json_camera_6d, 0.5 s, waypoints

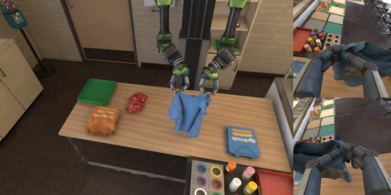R 169 -31 1043, -15 97 -17, -95 -9 28, 0, tips 0 -7 141, 12 8 144, -12 9 144. L 315 -12 1014, -17 97 -16, -98 -16 11, 0, tips 0 5 141, 12 -6 144, -12 -6 144. Base. Camera 1190, -6 -68 -73
{"right": {"position": [0.169, -0.031, 1.043], "rotation": [-0.260, -0.204, -0.944, -0.954, -0.094, 0.283], "gripper": 0.000, "thumb": [0.000, -0.007, 0.141], "index": [0.012, 0.008, 0.144], "middle": [-0.012, 0.009, 0.144]}, "left": {"position": [0.315, -0.012, 1.014], "rotation": [-0.077, -0.177, -0.981, -0.982, -0.156, 0.106], "gripper": 0.000, "thumb": [0.000, 0.005, 0.141], "index": [0.012, -0.006, 0.144], "middle": [-0.012, -0.006, 0.144]}, "base": [0.000, 0.000, 0.000]}

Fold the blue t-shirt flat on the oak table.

{"right": {"position": [0.154, -0.007, 1.051], "rotation": [-0.260, -0.184, -0.948, -0.956, -0.091, 0.280], "gripper": 0.000, "thumb": [0.000, 0.015, 0.128], "index": [0.012, -0.010, 0.135], "middle": [-0.012, -0.009, 0.136]}, "left": {"position": [0.302, 0.010, 1.022], "rotation": [-0.074, -0.153, -0.985, -0.984, -0.151, 0.098], "gripper": 0.000, "thumb": [0.000, -0.015, 0.129], "index": [0.012, 0.011, 0.135], "middle": [-0.012, 0.012, 0.134]}, "base": [0.000, 0.000, 0.000]}
